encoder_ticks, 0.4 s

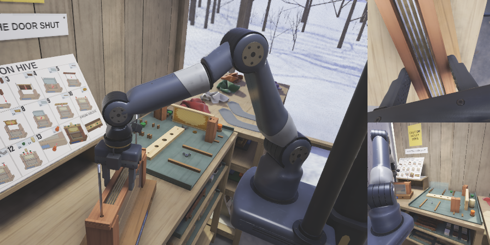R joints -42 42 69 0 69 113, 447 353 170, 0 0 -100, -94 -34 0, 57. Torso joints 556. Base. Camera 80 797 639, 36 -83 -43, -89 -44 9
1566,2524,2835,2047,2835,3330,57,556,0,0,2048

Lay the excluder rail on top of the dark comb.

1567,2525,2837,2047,2832,3329,72,556,0,0,2048
